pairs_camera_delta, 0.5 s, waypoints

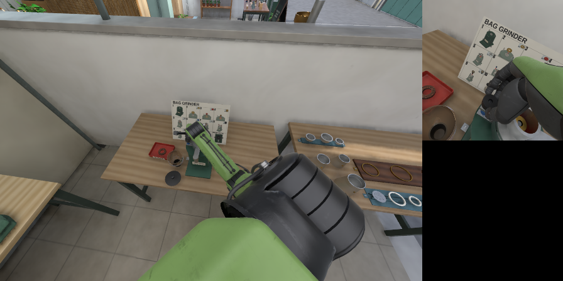R -135 -13 814, -27 58 77, -2 -80 60, 21, tips 10 28 124, 25 65 126, 5 64 125, -10 43 55. Base. Head -40 53. Camera 893, 0 -60 -80

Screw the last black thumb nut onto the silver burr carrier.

position x=+5 y=-15 z=-20 rotation rx=+0.0 ry=+0.0 rz=+0.1 grip=+21 thumb thumb_x=+3 thumb_y=-10 thumb_z=+0 index index_x=+0 index_y=+11 index_z=-1 middle middle_x=+1 middle_y=+12 middle_z=+0 ring ring_x=+0 ring_y=-1 ring_z=+6 | base forward=+0 left=+0 turn_left=+0.1 | head pan=+0.2 tilt=+0.0
